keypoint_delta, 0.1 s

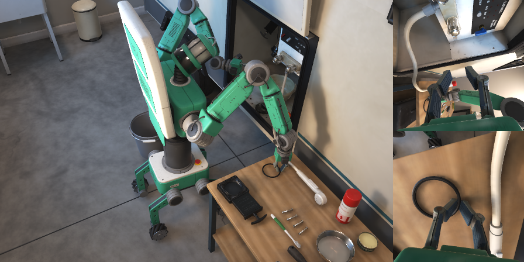R 398 1407 1195, 0 100 0, 100 0 5, 7. L 294 1102 1598, 92 0 -40, 0 -100 0, 30. Base. Camera 2037, -1 69 72, 100 1 0

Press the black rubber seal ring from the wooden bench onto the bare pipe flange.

R500502500506500500494500500 L500500500 B500500500
